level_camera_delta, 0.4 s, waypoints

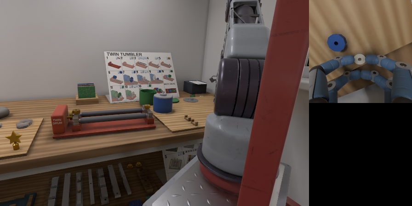R 412 283 1036, 3 100 -1, 11 1 99, 20, tips 18 -19 130, 18 17 130, -18 7 130, -18 -7 131. Base. Camera 290, 1 28 96, 100 -3 0

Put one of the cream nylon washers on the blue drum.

R500495500500500500481t500505499i500494498m500495498r500505498
